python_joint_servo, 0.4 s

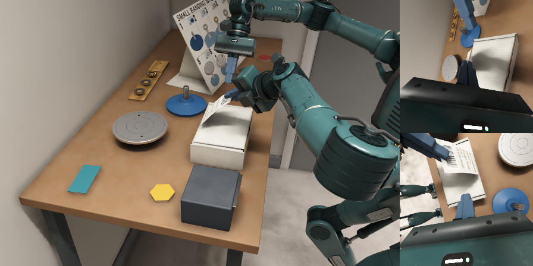R joints 100 36 -86 79 -63 77 -42, 544 -100 156, 5 52 -85, 100 -9 0, 0. L joints 109 36 -102 116 -125 46 -3, 522 6 163, 67 -49 -56, -64 -1 -76, 0. Torso joints 302. Base. Camera 421 780 609, 19 -79 -59, -97 -24 1
right.servo_j([1.743, 0.632, -1.499, 1.378, -1.107, 1.352, -0.729])
right.gripper.move(0.000)
left.servo_j([1.910, 0.631, -1.780, 2.024, -2.178, 0.806, -0.051])
left.gripper.move(0.000)
torso.move(0.302)
base.move(0.000, 0.000, 0.000)

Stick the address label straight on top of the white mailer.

left.servo_j([1.898, 0.626, -1.784, 2.017, -2.196, 0.801, -0.046])
